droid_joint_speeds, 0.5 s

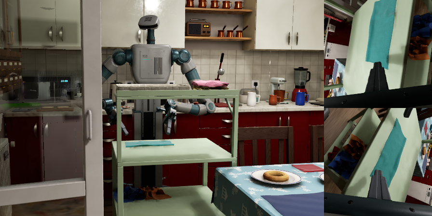R joints -14 43 -16 126 -142 49 -85, 461 -235 856, 57 44 -69, 65 28 71, 0. L joints 11 29 -65 124 -22 -71 -5, 475 44 855, 76 -23 -60, -65 -29 -71, 0. Torso joints 839. Base. Camera 2793 -467 1301, -97 20 -12, 20 98 1

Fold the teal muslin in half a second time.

[0.54, 0.13, -0.34, -0.12, 0.40, 0.44, -0.33, 0.98, 0.00, -0.28, 0.25, -0.11, 0.12, -0.28, 0.24, 0.98, 0.000, 0.000, 0.000, 0.000]
